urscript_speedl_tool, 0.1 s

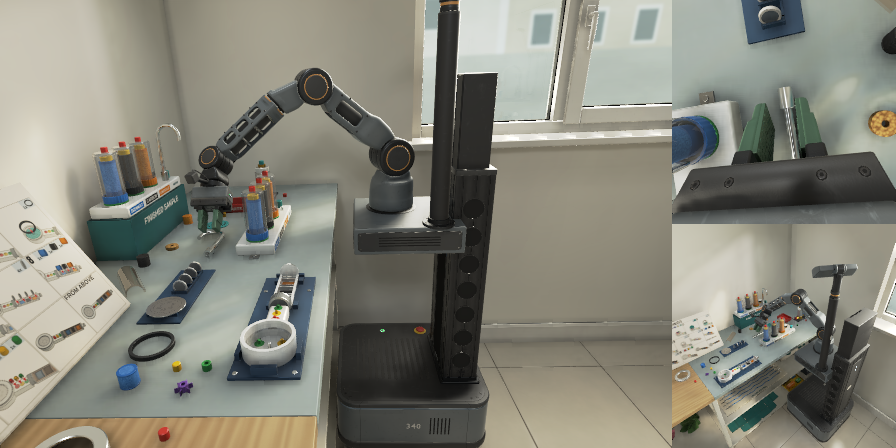R -344 357 985, -3 77 -64, -100 0 4, 25. Base. Camera 427, -1 35 94, 100 4 0

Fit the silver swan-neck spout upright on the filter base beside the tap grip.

speedl(in_tool([-0.073, 0.001, 0.034, 0.07, 0.00, -0.04]), a=5)
rq_move(186)
set_base([0.000, 0.000, 0.00])
